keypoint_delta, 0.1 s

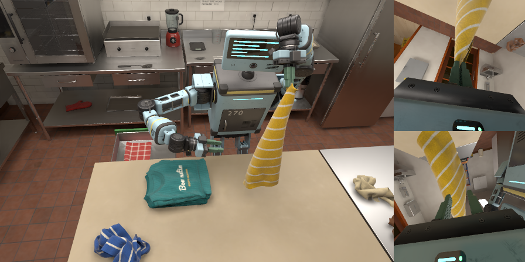R 131 810 799, 97 21 13, -13 0 99, 37. L 362 460 792, 8 82 -57, 97 6 22, 3. Base. Camera 2004, 2 67 75, 100 -3 0

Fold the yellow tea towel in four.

R500500500 L502503499504502504497498497 B500500500
